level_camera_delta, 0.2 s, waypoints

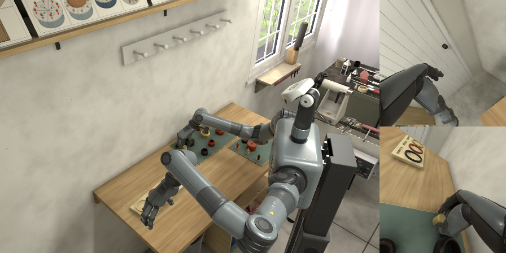R -7 1248 1470, 0 100 0, -93 0 -37, 21, tips 17 28 124, 25 66 125, 6 64 125, -13 41 66. L -96 939 748, 0 100 1, 74 -1 67, 96, tips 17 13 122, 29 -106 123, 6 -107 125, -18 -107 121. Camera 2169, 1 60 80, 100 -2 0

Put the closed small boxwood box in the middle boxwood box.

R500500500500500500485t500506498i500498500m500497499r500500499 L500500500
